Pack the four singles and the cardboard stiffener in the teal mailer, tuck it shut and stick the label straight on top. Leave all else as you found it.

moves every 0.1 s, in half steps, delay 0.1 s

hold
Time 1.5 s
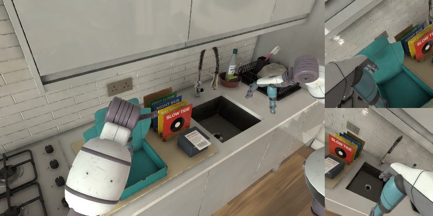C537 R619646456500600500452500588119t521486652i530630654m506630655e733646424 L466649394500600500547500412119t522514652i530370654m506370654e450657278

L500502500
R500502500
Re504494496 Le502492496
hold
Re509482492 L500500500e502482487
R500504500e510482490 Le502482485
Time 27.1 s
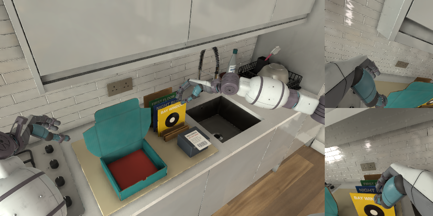C537 R527658476432569476452483586016t521540653i530577654m506575655e688641435 L410635392558564550566500425070t521487654i530397655m506396655e467666285

R471536483t500504500i500496500m500494499
R483520491i500496500m500494499
R493508496t500504500i500496500m500495500
Rt500504500i500496500m500496500
Rt500504500i500496500
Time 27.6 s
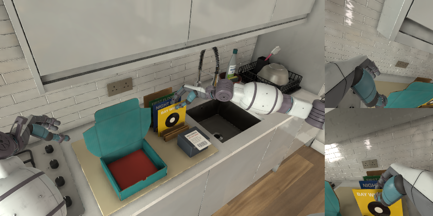C537 R522664473432569476453482586004t522545653i530571654m506567654e683646434 L410635392558564550566500425070t521487654i530397655m506396655e467666285

Rt500499500i500496500m500501500
Ri500495500
Rt500508498i500497499m500497499
R500490500t501517495i499493497m500494498e500488503
R500472500t502524492i499489495m501492497e501480504
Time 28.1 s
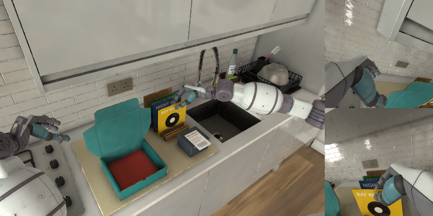C537 R522664473432569476453482586000t522546653i530568655m506567654e683646434 L410635392558564550566500425070t521487654i530397655m506396655e467666285

R504448493501500501500t502521492i499488494e507476504
R512434478507500504500i500487494m501492496e518482502
R524434453514500509500e538498494
R540450422522500515500m500491496e560528482
R550470401529500519500e572558469
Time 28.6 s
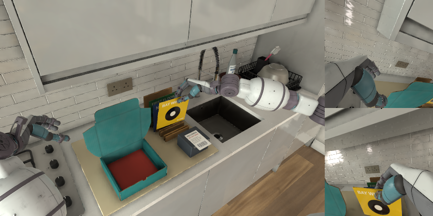C537 R525651468429568481454475585000t522548653i530568654m506566655e686642435 L410636392558564550566500425070t521487654i530397655m506396655e467666285

R551478390530500521500e567576460
R529480391528500521500e538580459
R495488392523500519500e497582467
R454496398518500513500e451580477
R424502412511500509500e414570487
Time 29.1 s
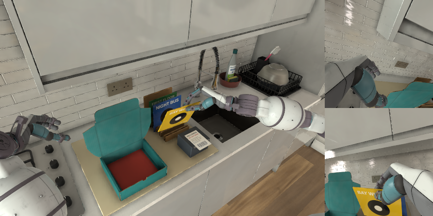C537 R531645442418557497461448576000t522548653i530568654m505566655e698659426 L410635392558564550566500425070t521487654i530397655m506396655e467666285

R407504423507498504500e396558491
R402510430504498504500e390552490
R405506430504500504500e387546485
R406504431504500504500e389542480
R408504430506500503500e389538475
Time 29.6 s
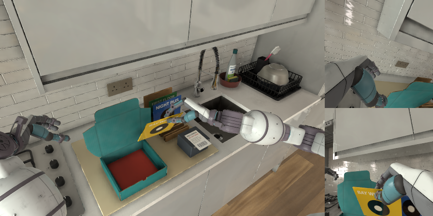C537 R508646424416554500463443573000t522548653i530568654m505566655e673673423 L410635392558564550566500425070t521487654i530397655m506396655e467666285

R405508430506500503500e391536471
R406508431e394530468
R407510439503500503500e398526464
R420514449503500503500e414522466
R438516465e437518471
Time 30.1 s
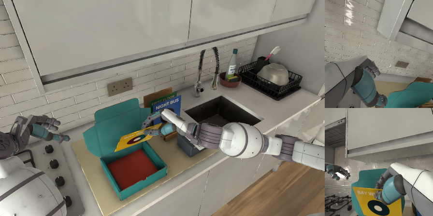C537 R485648407415553501464440571000t522548653i530568654m505566655e646681416 L410636392558564550566500425070t521487654i530397655m506396655e467666285

R462514483e463512480
R483508494e483506491
hold
hold
hold
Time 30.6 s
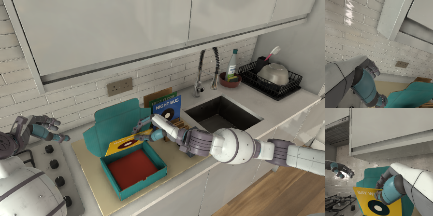C537 R478650404415552502464439571000t522548653i530568654m505566655e637684412 L410635392558564550566500425070t521487654i530397655m506396655e467666285

R499514501503500500500
R496530504504498499500
R494548505509496497500
R493554507510494499500e516510496
R493556507509496497500
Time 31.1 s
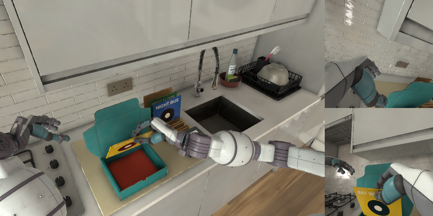C537 R477657404415553502462437567000t522548653i530568654m505566655e638685411 L410635392558564550566500425070t521487654i530397655m506396655e467666285

R493548510506498497500t501515495i499491497m501493497
R494538508t500505499i500497499m500498499
R494532508t500499500i500501500m500501500
R497518506
Rm500501500
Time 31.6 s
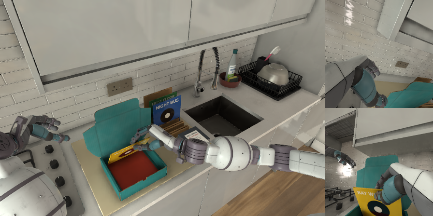C537 R475668406416554503460435565001t522546653i530569654m505567655e640689409 L410635392558564550566500425070t521487654i530397655m506396655e467666285

Rt500500499i500501500m500501500
Rt500497500i500503500m500503500
Rt500493500i500507500m500508500
R500502500499500499500t500489500i500510500m500512500
R502508496497502491500t500489500i500512500m500513500
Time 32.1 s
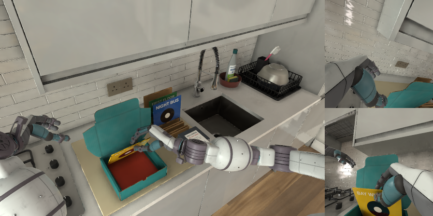C537 R475668406416554503461435565012t522541653i530574654m505573655e641689408 L410635392558564550566500425070t521487654i530397655m506396655e467666285

R504514493495504483500t499489500i500512500m500512500e492470521
R506520489490506474500t499489500i499511500m500511499e483458526
R506528486486508467500t500489500i499511500m500511500e475456526
R506534483486510464500t500492500e467460520
R506536483487510463500i500503500
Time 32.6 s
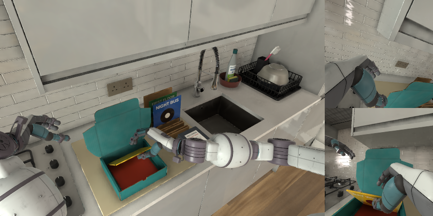C537 R477674404427569502453449572048t521524653i530593654m505592654e638683413 L410635392558564550566500425070t521487654i530397655m506396655e467666285

R505538482487508463500
R506538483486508464500
R506536483488508470500
R508526482492506477500
R512518481
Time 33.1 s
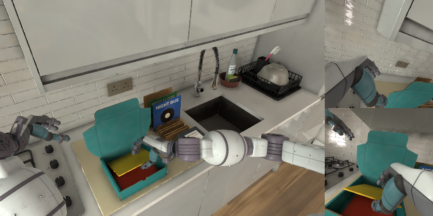C537 R480684400449586498447471580052t521521653i530594654m505594655e629677414 L410635392558564550566500425070t521487654i530397655m506396655e467666285

R516504477e499498501
R519490474499500499500
R521476470
R521472467
R528466477499500501500t500504500i500497500m501496500
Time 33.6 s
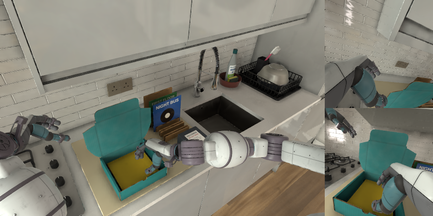C537 R484682393452588497446474580052t521521653i530594654m505594655e628677414 L410635392558564550566500425070t521487654i530397655m506396655e467666285

R541456506496500504500t500508500i500494500m501493500e532490520
R557448537491500508500t500511500i500491500m500490500e560484532
R567440560488500511500t500511500i500490500m500489500
R569440575488500511500t500509500i500490500m500494500
R566444583488500511500t500503500i500496500m500495500e591484530
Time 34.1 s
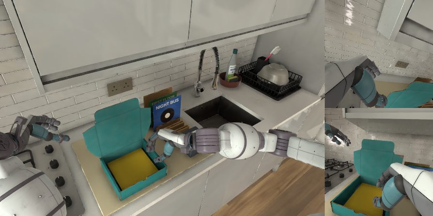C537 R497670399447585492448475582029t521533653i530583654m506582655e638675418 L410635392558564550566500425070t521487654i530397655m506396655e467666285

R562456590488500511500t500502500i500496500e592480529
R557464597490500510500i500499500
R553476604491500508500t501508498i500494499m500497499
R551478608493500507500t500502500i500499500m500499500
R550482609493500507500t500504499i500497499m500498499e576478514
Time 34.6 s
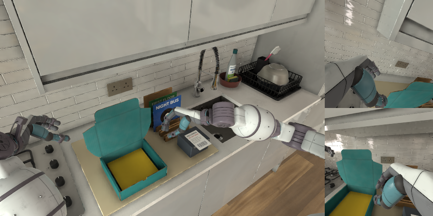C537 R511660422441579485450478584017t522540652i530577654m506577654e660671425 L410635392558564550566500425070t521487654i530397655m506396655e467666285

R548482608494500508500t499497501i500502501m500501500e572474513
R548482608494500508500e566474509
R550482607493500507500e559476508
R548482608493500507500e552476506
R548484608494500508500e546476506
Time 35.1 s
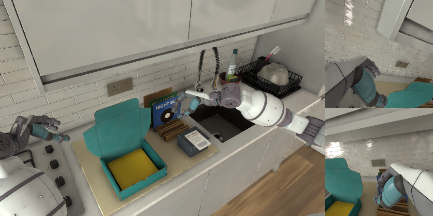C537 R523655449436574480451481585020t521538653i530578655m506578654e677665428 L410635392558564550566500425070t521487654i530397655m506396655e467666285

R544482609494502508500
R538486612493502507500
R520490610494502505500
R492498606
R470506588500500503500
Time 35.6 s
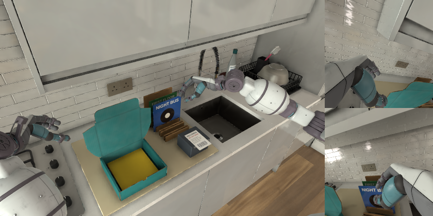C537 R531652476432569476452483586020t521538653i530578655m506578654e684659429 L410635392558564550566500425070t521487654i530397655m506396655e467666285

R465510565e453486511
R473508539
R485502516
R497500503500502500500
hold
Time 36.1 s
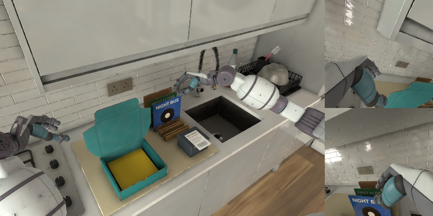C537 R525653489432569476452483586020t521538653i530578655m506578654e674656432 L410636392558564550566500425070t521487654i530397655m506396655e467666285

hold
R486514494
R474528486t500502500i500497500m500499500
R463542480t500505500i500494500m500495500
R460542480t500505500i500494500
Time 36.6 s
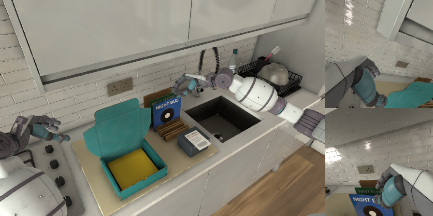C537 R522656487431569476452483586018t521538653i530577655m506578654e673657431 L410635392558564550566500425070t521487654i530397655m506396655e467666285

R461540482t500505500i500493499m500495500
R469532485t500504500i500493499m500495500
R483520491t500504500i500494500m500495500
Rt500504500i500496500m500496500
Rt500499500i500501500m500496501
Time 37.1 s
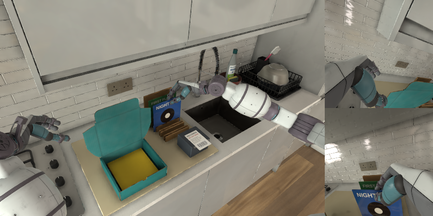C537 R515664483431569476453482586003t522545653i530568655m506568654e667662429 L410635392558564550566500425070t521487654i530397655m506396655e467666285

Rt500504498i500496498m500500499
R499502501t501512495i500490496m500499498
Rt502520493i499486495m500497497
Rt502521493i499486495m500496498
R499490501
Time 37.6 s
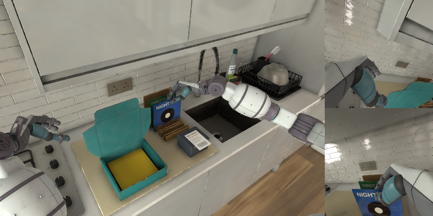C537 R515664483431569476453483586000t522547652i529567655m506566653e667662429 L410635392558564550566500425070t521487654i530397655m506396655e467666285

R499470501t502519493i500486494
R503448492501500501500
R514432476506500503500e521478508
R530438450512500508500e547494500
R545454422519500512500e570520487
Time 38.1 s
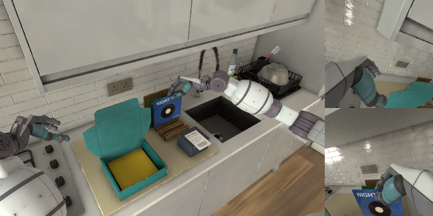C537 R516654481430568478453480586000t522547653i530566654m506567653e668660430 L409636392558564550566500425070t521487654i530397655m506396655e467666285

R556480402522500515500e582548473
R559484393522500515500
R556484393521498516500
R549482391522498518500
R527490391521498516500
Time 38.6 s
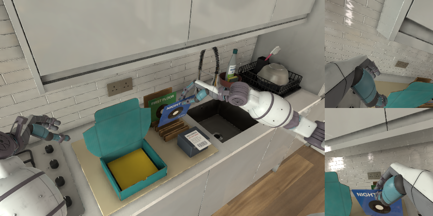C537 R530647457422562491458458581000t522547653i530566654m506567654e686669424 L410635392558564550566500425070t521487654i530397655m506396655e467666285

R491494391518498513500e490564460
R451500401514498509500e446560468
R422504414508500506500e413554474
R406506426504500504500
R403508431503500503500
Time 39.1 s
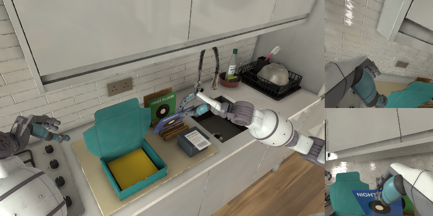C537 R522645433417555499462445574000t522547653i530566654m506567654e682685415 L410635392558564550566500425070t521487654i530397655m506396655e467666285

R406506431506500503500e392538472
R406506429506500503500e395532469
R408504430506500503500e397530465
R406504432504500504500e395528458
R406508434e401524455
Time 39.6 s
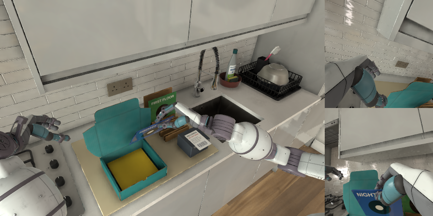C537 R498647416416554501463441572000t522547653i530566654m506567654e655694407 L410635392558564550566500425070t521487654i530397655m506396655e467666285

R409510437503500503500e407518453
R421514450504500502500e425514458
R442518467e447512467
R464516485e470508479
hold
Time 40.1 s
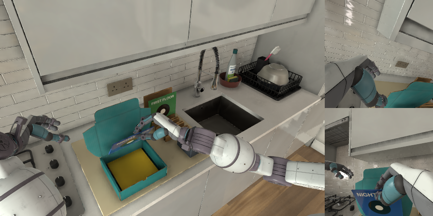C537 R479650404415552502464439571000t522547653i530566654m506567654e634698397 L410636392558564550566500425070t521487654i530397655m506396655e467666285

R497502500
hold
hold
R497520503499500501500
R494542505
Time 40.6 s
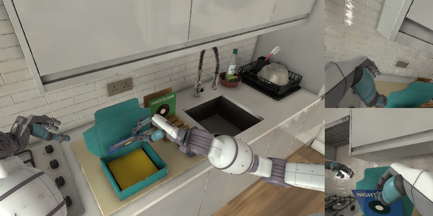C537 R478651404415552502464439571000t522547653i530566654m506567654e632699396 L410635392558564550566500425070t521487654i530397655m506396655e467666285

R494560508497500503500e516526477
R493560510t501514495i499490496m501496498
R492558512t500505499i500497499m500499500
R493544510t500499500i500501500m500501500
R496524507
